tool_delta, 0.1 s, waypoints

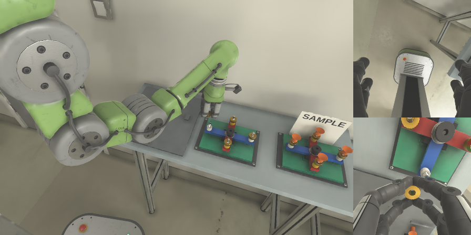R 119 615 586, -7 100 2, 1 2 -100, 0, tips 19 -5 145, 18 7 146, -18 6 146, -18 -5 146. L -432 552 645, 0 100 0, 100 0 2, 126, tips 18 74 147, 18 -74 147, -18 -74 147, -18 74 147. Base. Camera 721, 0 74 67, 100 0 0

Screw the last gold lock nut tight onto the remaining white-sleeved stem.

R508526499497499478500t500509496i500485493m500485493r500517492 L500500501499500501500 B501500500
